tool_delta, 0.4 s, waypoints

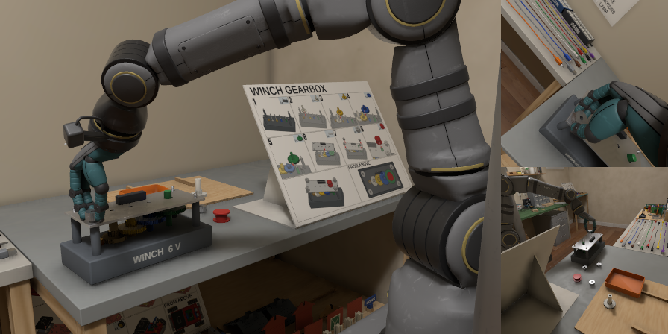R -220 190 606, 1 100 0, -73 1 68, 14, tips 12 25 104, 21 52 105, 5 53 105. Base. Camera 290, 0 20 98, 100 1 0

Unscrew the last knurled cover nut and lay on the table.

R500500500499500407486t502513496i498490496m500492497 B500500500
